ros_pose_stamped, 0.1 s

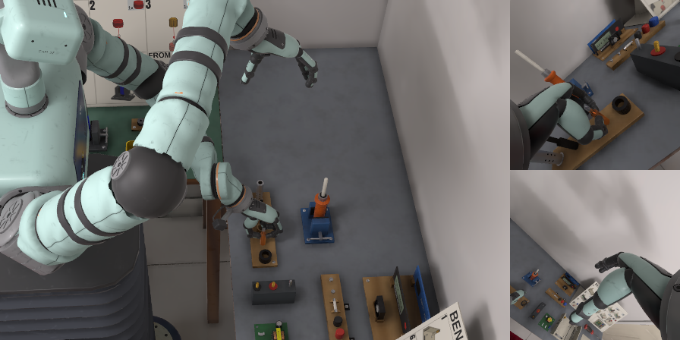R 404 -12 639, 0 0 -100, 100 0 0, 81, tips 13 -10 103, 18 89 104, 3 90 105. L 425 74 35, 6 -14 -99, -100 1 -6, 3, tips 15 -26 91, 16 -46 92, 6 -36 58. Base. Camera 260 -884 1561, 8 60 -80, 100 -8 4
right_pose: {position: {x: 0.4041, y: -0.0125, z: 0.6390}, orientation: {x: -0.707, y: -0.707, z: 0.001, w: 0.000}}
right_gripper: {position: 0.0806}
right_thumb: {thumb_x: 0.0126, thumb_y: -0.0103, thumb_z: 0.1033}
right_index: {index_x: 0.0178, index_y: 0.0890, index_z: 0.1043}
right_middle: {middle_x: 0.0034, middle_y: 0.0896, middle_z: 0.1053}
left_pose: {position: {x: 0.4252, y: 0.0743, z: 0.0353}, orientation: {x: 0.699, y: -0.711, z: 0.071, w: 0.028}}
left_gripper: {position: 0.0030}
left_thumb: {thumb_x: 0.0148, thumb_y: -0.0257, thumb_z: 0.0906}
left_index: {index_x: 0.0160, index_y: -0.0465, index_z: 0.0921}
left_middle: {middle_x: 0.0056, middle_y: -0.0362, middle_z: 0.0584}
base: {forward: 0.0000, left: 0.0000, turn_left: 0.000}

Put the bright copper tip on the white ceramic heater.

right_pose: {position: {x: 0.4041, y: -0.0126, z: 0.6390}, orientation: {x: -0.707, y: -0.707, z: 0.001, w: 0.000}}
left_pose: {position: {x: 0.4254, y: 0.0742, z: 0.0385}, orientation: {x: 0.699, y: -0.711, z: 0.070, w: 0.028}}
left_gripper: {position: 0.0000}
left_thumb: {thumb_x: 0.0149, thumb_y: -0.0307, thumb_z: 0.0885}
left_index: {index_x: 0.0165, index_y: -0.0428, index_z: 0.0904}
left_middle: {middle_x: 0.0056, middle_y: -0.0362, middle_z: 0.0557}
base: {forward: 0.0000, left: -0.0001, turn_left: 0.000}
